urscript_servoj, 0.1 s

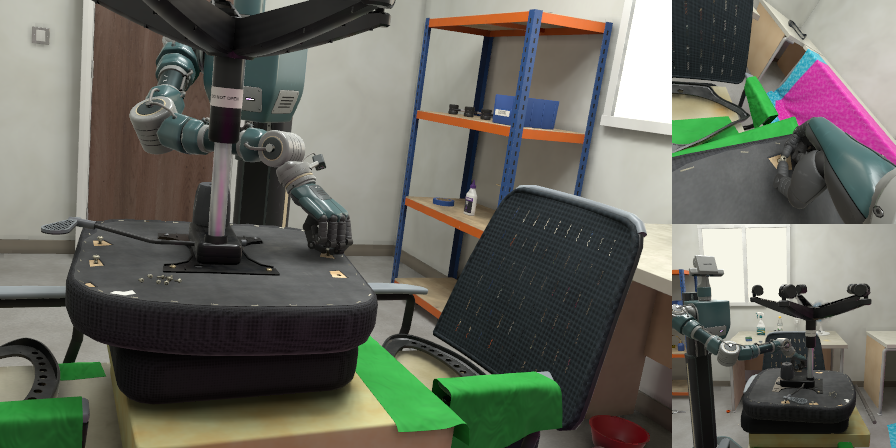R joints 58 -19 -87 68 51 -50 8, 373 407 816, 2 8 -100, 17 98 9, 0, tips 18 35 106, 19 55 108, 6 45 76, -10 41 69, -21 40 61. Torso joints 672. Camera 1526 888 1144, -91 -37 -21, -40 91 11
servoj([1.0119, -0.3388, -1.5163, 1.1911, 0.8863, -0.8646, 0.1457])
rq_move(255)
set_thumb([0.018, 0.035, 0.106])
set_index([0.019, 0.055, 0.108])
set_middle([0.006, 0.045, 0.076])
set_ring([-0.010, 0.041, 0.069])
set_little([-0.021, 0.040, 0.061])
set_torso([0.672])

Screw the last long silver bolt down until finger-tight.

servoj([1.0117, -0.3392, -1.5164, 1.1912, 0.8858, -0.8648, 0.1465])
set_thumb([0.020, 0.034, 0.106])
set_index([0.018, 0.056, 0.108])
set_middle([0.006, 0.045, 0.075])
set_little([-0.021, 0.040, 0.060])
